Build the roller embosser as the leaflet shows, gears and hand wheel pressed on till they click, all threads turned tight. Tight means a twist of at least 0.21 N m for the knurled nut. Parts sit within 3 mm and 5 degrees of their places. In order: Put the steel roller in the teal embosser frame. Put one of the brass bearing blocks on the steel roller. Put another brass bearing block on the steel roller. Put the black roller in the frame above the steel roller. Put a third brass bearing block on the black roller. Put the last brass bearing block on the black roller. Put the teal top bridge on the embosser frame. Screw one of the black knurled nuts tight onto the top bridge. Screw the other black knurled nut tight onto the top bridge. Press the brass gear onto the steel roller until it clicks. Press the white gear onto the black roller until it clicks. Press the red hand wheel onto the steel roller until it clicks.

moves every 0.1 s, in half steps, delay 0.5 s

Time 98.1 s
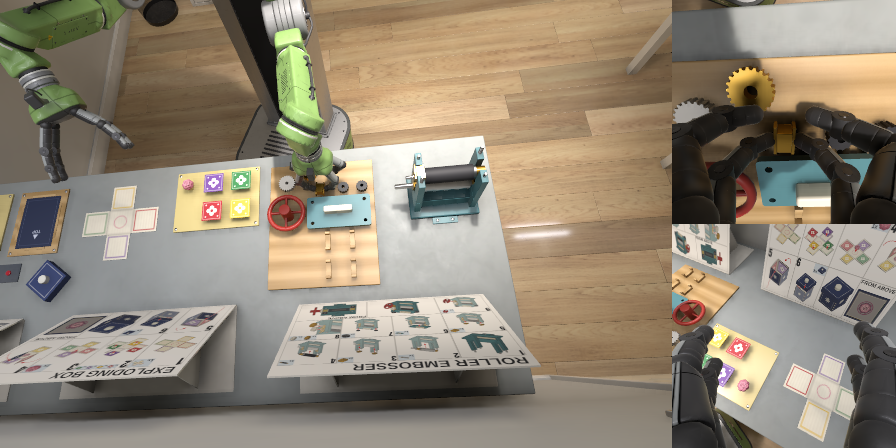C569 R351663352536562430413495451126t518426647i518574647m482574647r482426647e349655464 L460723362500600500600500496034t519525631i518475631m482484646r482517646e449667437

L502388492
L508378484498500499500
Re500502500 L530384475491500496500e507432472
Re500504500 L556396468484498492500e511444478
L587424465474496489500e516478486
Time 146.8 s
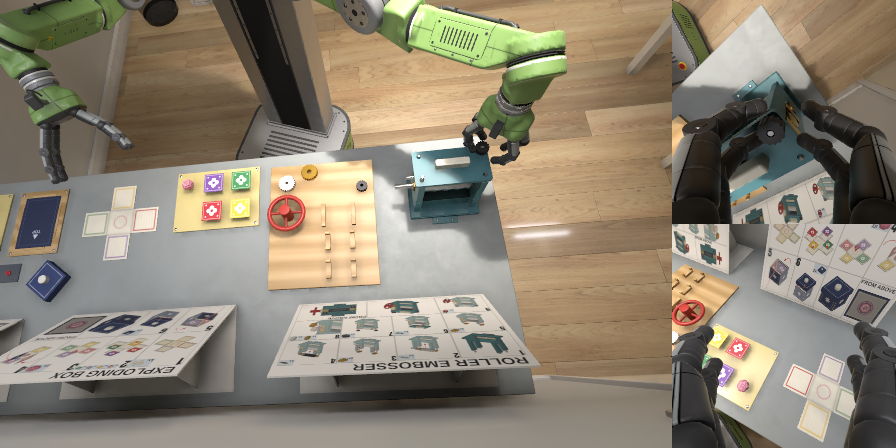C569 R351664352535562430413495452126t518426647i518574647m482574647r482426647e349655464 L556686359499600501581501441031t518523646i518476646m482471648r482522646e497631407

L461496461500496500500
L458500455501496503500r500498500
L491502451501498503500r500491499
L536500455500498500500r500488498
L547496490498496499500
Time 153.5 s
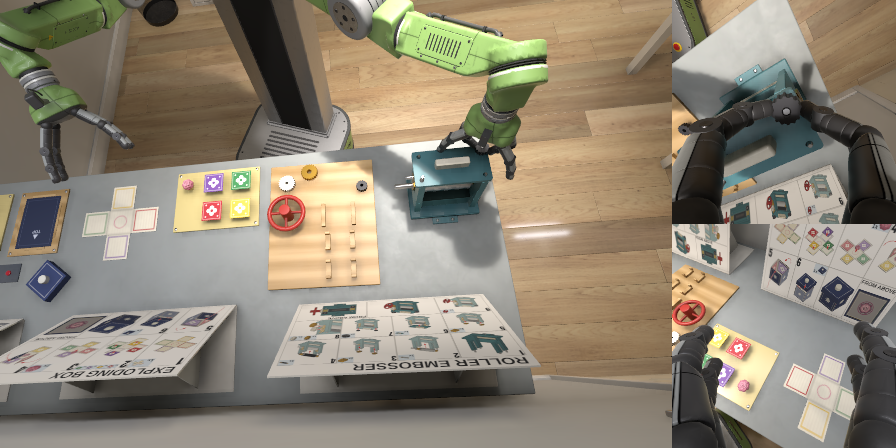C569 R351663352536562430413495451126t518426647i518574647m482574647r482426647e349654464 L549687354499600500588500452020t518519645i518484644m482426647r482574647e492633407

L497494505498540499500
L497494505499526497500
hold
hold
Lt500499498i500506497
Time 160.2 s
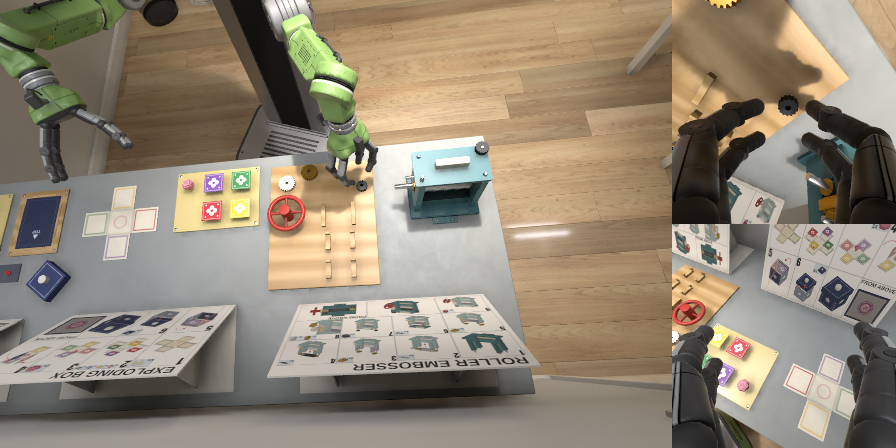C569 R351664352536562430413495451126t518426647i518574647m482574647r482426647e349655464 L484710361508597479573508568037t518527646i518474646m482473647r482527647e449668443

L500538504507500504500
L498528504
L499514502
L499504502
hold
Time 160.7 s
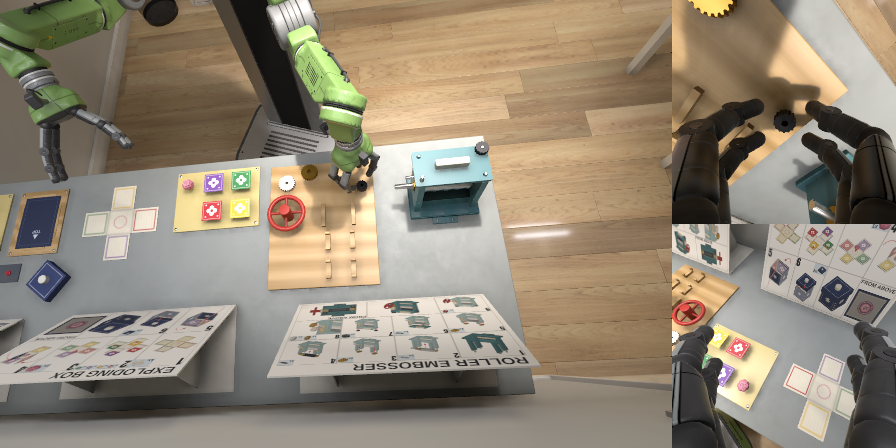C569 R351664352536562430413495451126t518426647i518574647m482574647r482426647e349655464 L484717360502600497573501569037t518527646i518474646m482473647r482527647e453666433

hold
Lm500509500r500491500
Lm500512500r500488500
Lm500512499r500488499
Lm500513498r500487498
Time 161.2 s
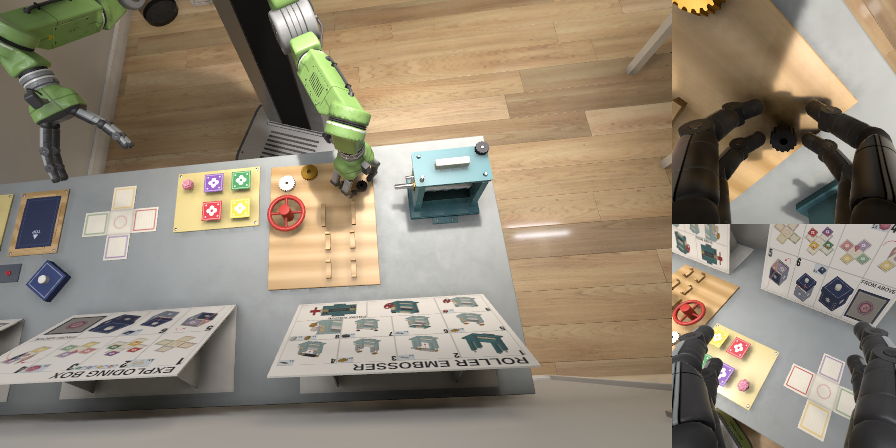C569 R351663352536562430413495451126t518426647i518574647m482574647r482426647e349655464 L484724361500600500573500569037t518527646i518474646m482473647r482527647e454667432

Lm500514497r500486497
hold
hold
hold
hold
L501480503
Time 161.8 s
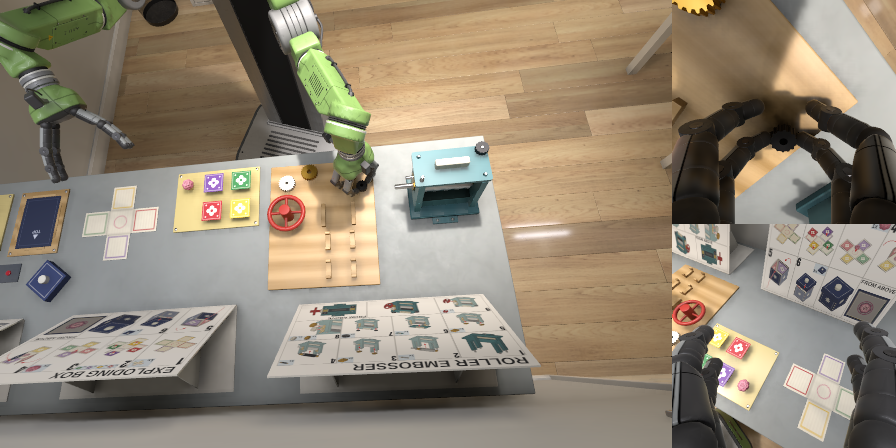C569 R351663352536562430413495451126t518426647i518574647m482574647r482426647e349655464 L484724361500600500573500569037t518527646i518474646m482480648r482520648e454667432

L501456503
L500428500
L500410500500496500500
L510394494497482501500
L518394486493468501500
L526418479487454503500
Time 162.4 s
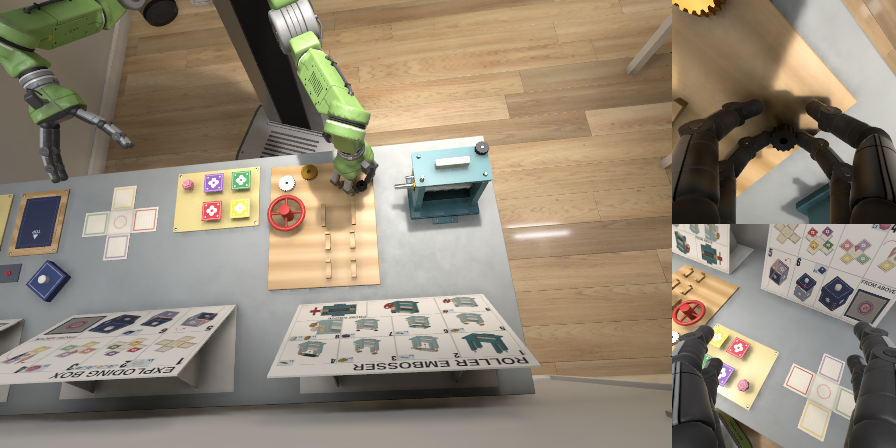C569 R351664352536562430413495451126t518426647i518574647m482574647r482426647e349655464 L484723361500600500573500569037t518527646i518474646m482481648r482519648e454667432

L531446477484446501500
L532464476484444501500
L532466476484444501500
L532466476484444501500
L529466477482444500500
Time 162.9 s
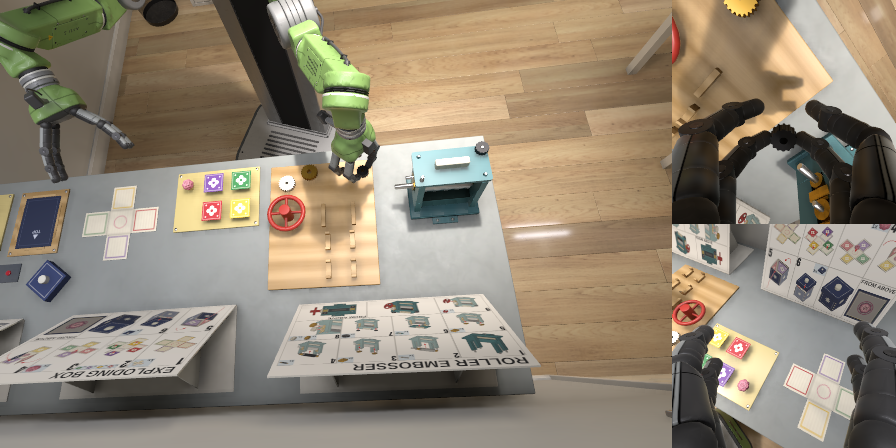C569 R351663352536562430413495451126t518426647i518574647m482574647r482426647e349655464 L485702360500600498567502575037t518527646i518474646m482481648r482519648e455660429

L529466477482442500500
L531468477484442501500
L533468478487442503500
L532470480492444507500
L531472482496444509500
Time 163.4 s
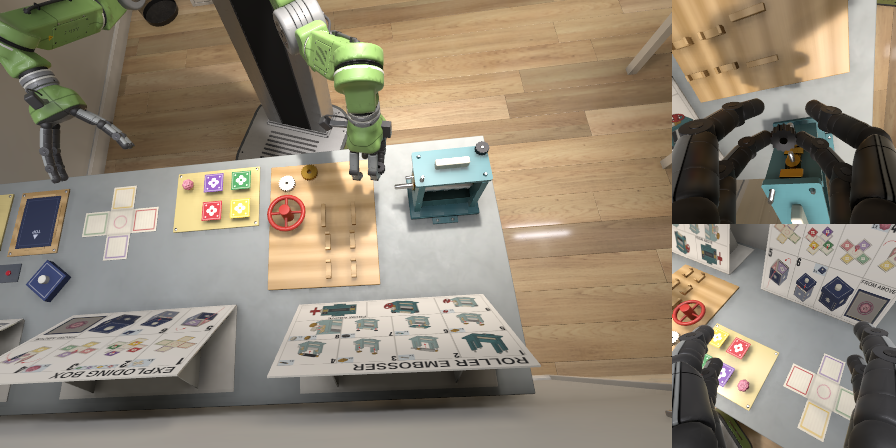C569 R351664352536562430413495451126t518426647i518574647m482574647r482426647e349655464 L493690353504599485525514596037t518527646i518474646m482481648r482519648e459660424

L532472485497442510500
L532472485498442513500
L533474487500444513500
L533474487500444513500
L533474487500444513500
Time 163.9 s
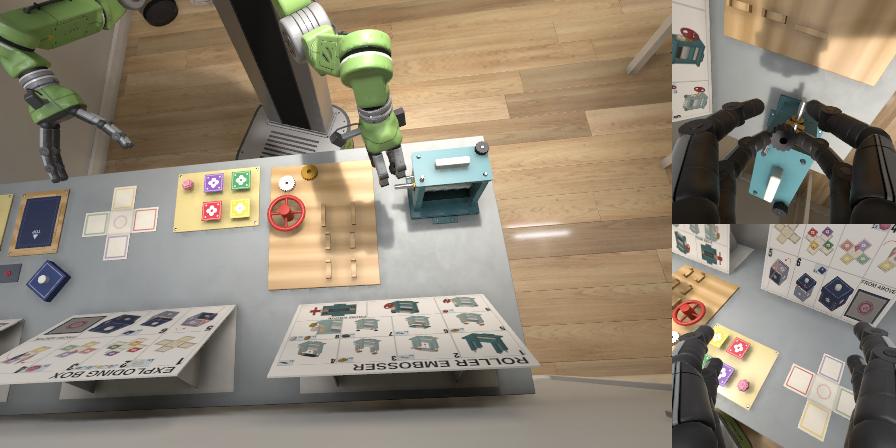C569 R351663352536562430413495451126t518426647i518574647m482574647r482426647e349655464 L502681346512596476469526591037t518527646i518474646m482481648r482519648e463660418

L533472487500444513500
L531476486503446513500
L526496488509454513500
L520516492513466515500
L510528498515482514500
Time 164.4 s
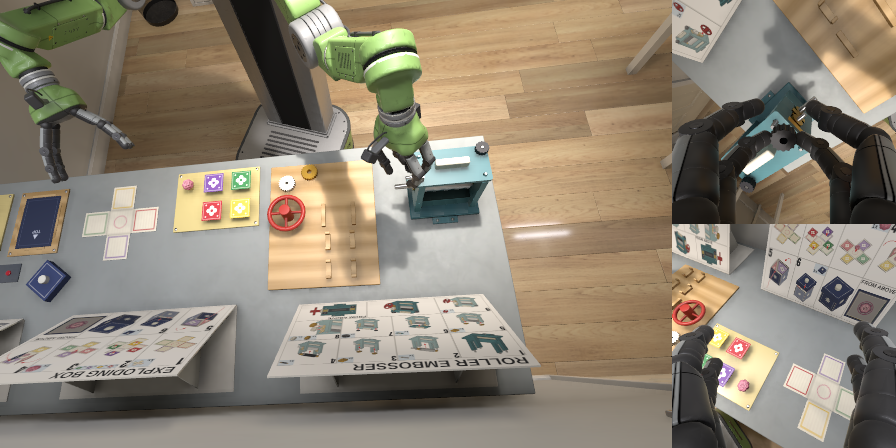C569 R351664352536562430413495451126t518426647i518574647m482574647r482426647e349655464 L511675341512598483425520563037t518527646i518474646m482481648r482519648e470654409

Re499502497 L502528501513494511500e512476486
L498518504
L498502504502500501500
L498498504
hold
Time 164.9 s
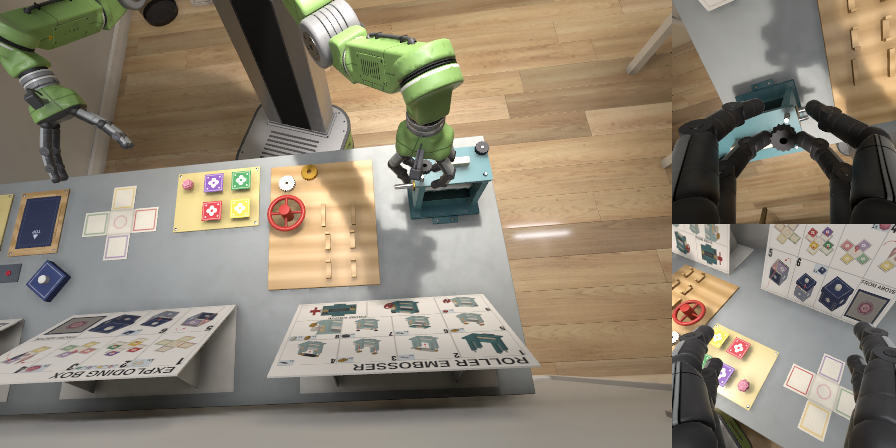C569 R351663352536562430413495451126t518426647i518574647m482574647r482426647e349655464 L519673338505600493404506526037t518527646i518474646m482481648r482519648e478644400

hold
hold
L498500504
L498504504
L498508504
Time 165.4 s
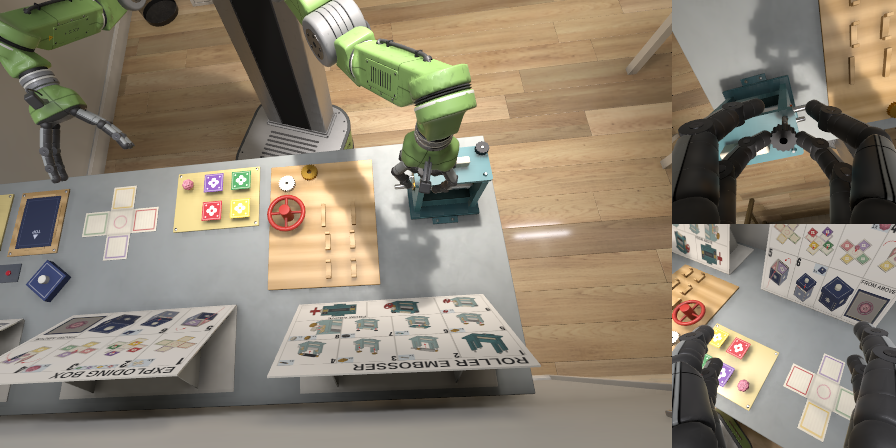C569 R351663352536562430413495451126t518426647i518574647m482574647r482426647e349655464 L519677338500600500403500523037t518527646i518474646m482481648r482519648e480641398

L498508504
L497508505
L497508505
L498508504501500498500
L496508503
L496508503
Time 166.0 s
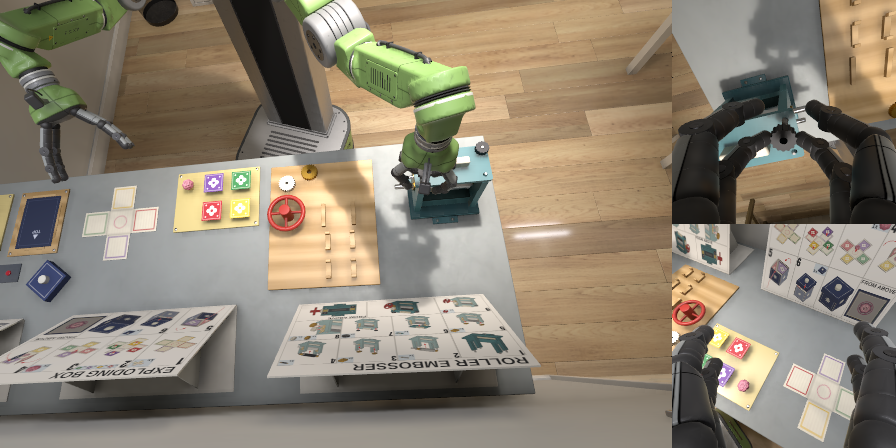C569 R351663352536562430413495451126t518426647i518574647m482574647r482426647e349655464 L519678338500600500403500523037t518527646i518474646m482481648r482519648e480642398

L498510504
L499508502
L499508502500500500500
L498508504
L498508504
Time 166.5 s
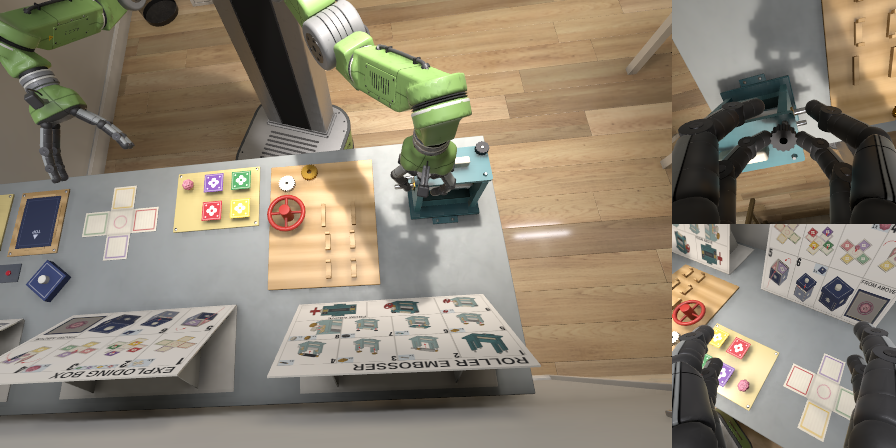C569 R351663352536562430413495451126t518426647i518574647m482574647r482426647e349655464 L519681338500600500403500523037t518527646i518474646m482481648r482519648e479644399

L499506502
hold
hold
hold
L493502505500542500500
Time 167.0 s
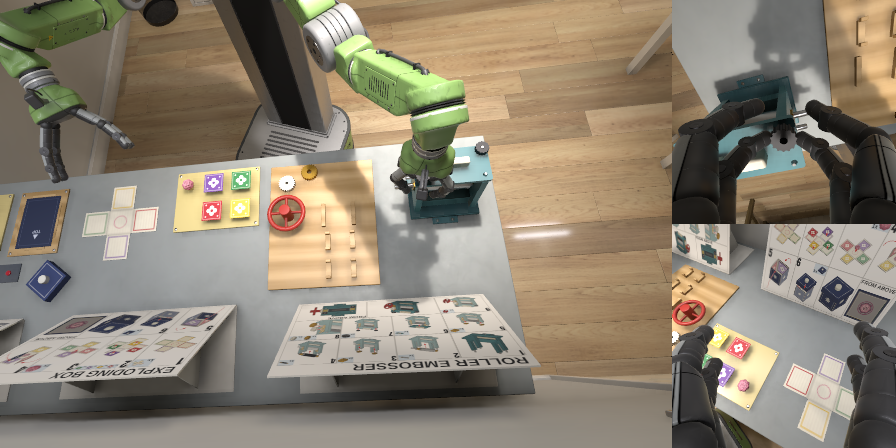C569 R351663352536562430413495451126t518426647i518574647m482574647r482426647e349655464 L519684338500600501403500523037t518527646i518474646m482481648r482519648e479646399

L488502507500584500500
L486502511500606500500
L487502513500606500500
L490502515500608500500
L492502516502600501500
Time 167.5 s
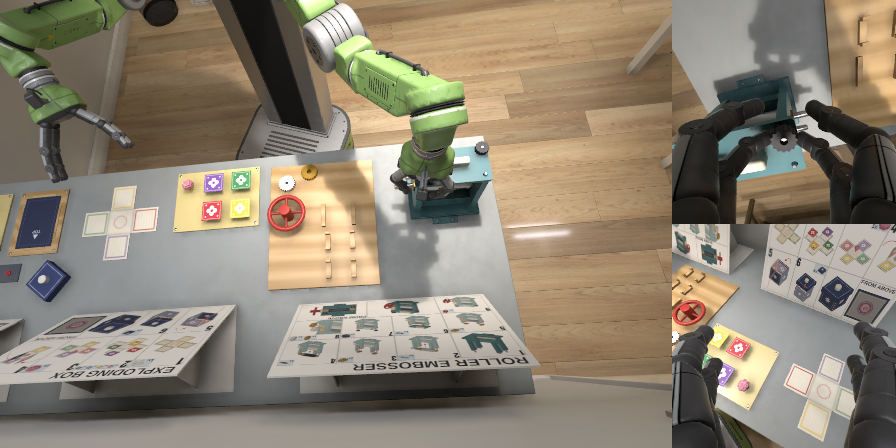C569 R351663352536562430413495451126t518426647i518574647m482574647r482426647e349655464 L519685338500600501403500523037t518527646i518474646m482481648r482520648e479646399

L495502511502564501500
L497502505501526503500
L498502504499506502500
L499502502
hold
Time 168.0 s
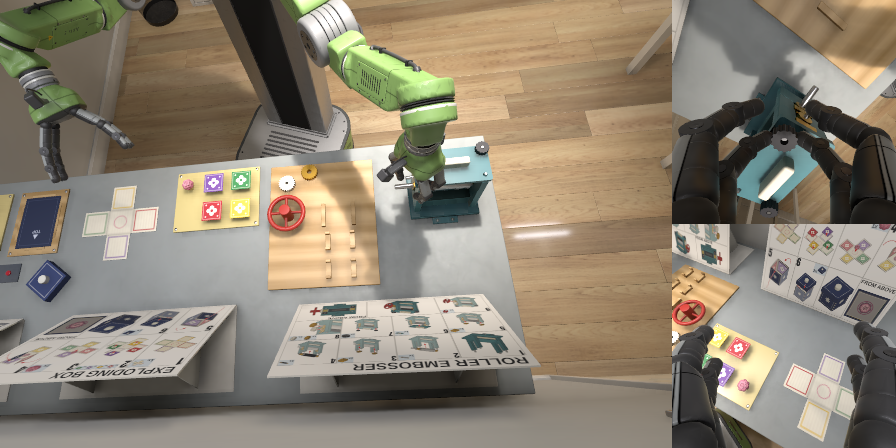C569 R351664352536562430413495451126t518426647i518574647m482574647r482426647e349655464 L516685340501600500453501588037t518527646i518474646m482482648r482520649e476645402

Lm500509497r500489497
Lm500503499r500496499
L500502500m500499500r500501500
L498504490t500499500i500501500r500499500
L503506481501502503500t500497500i500503500r500499500
